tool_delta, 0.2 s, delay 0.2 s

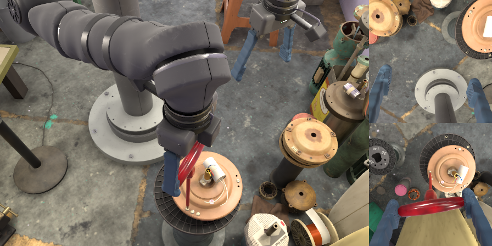R 5 485 238, 0 100 1, 49 -1 87, 103. L 183 509 504, 0 100 0, -90 0 -44, 124. Camera 1316, 0 83 55, 100 0 0

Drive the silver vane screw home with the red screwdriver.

R501502505500499571490 L500500500
